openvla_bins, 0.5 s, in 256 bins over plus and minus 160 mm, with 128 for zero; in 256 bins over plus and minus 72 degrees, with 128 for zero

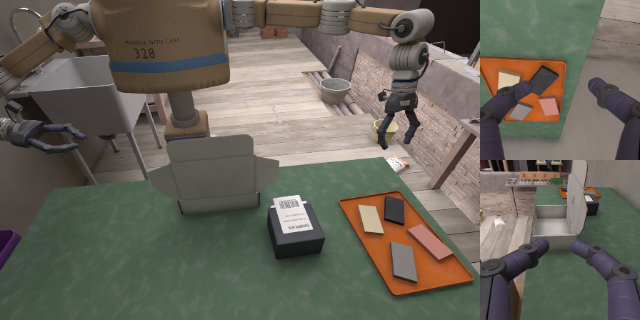R -433 -50 644, 98 16 12, -2 67 -75, 22, tips 0 -20 146, 0 19 147. L 462 -52 723, 13 90 41, 96 -21 16, 59, tips 0 38 146, 0 -37 146. Base. Camera 615, -5 -75 -66

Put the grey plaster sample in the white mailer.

127 128 128 128 128 128 44 128 128 128 128 128 128 127 127 128 128 128 128 120 128 128 128 128 128 128 111 176 114
